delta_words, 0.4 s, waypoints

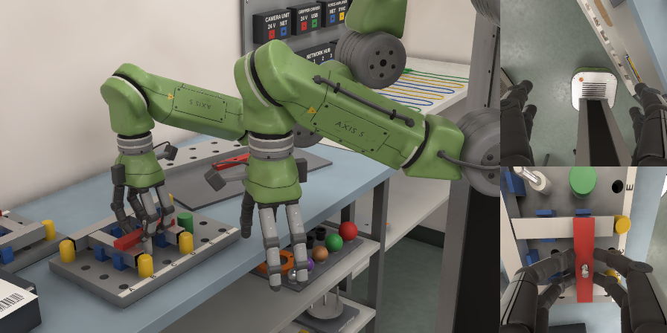R -199 533 1023, 2 100 -3, 78 -3 -62, 17, tips 19 -15 145, 18 18 146, -18 17 146, -18 -16 146. L 23 452 792, 0 100 0, -26 0 96, 126, tips 18 74 147, 18 -74 147, -18 -74 147, -18 74 147. Base. Camera 606, -1 38 93, 100 2 0

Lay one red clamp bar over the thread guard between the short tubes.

R down 1 tipaway 0 open 4t500497500i500502501m500502501r500499500 L away 1 B500500500
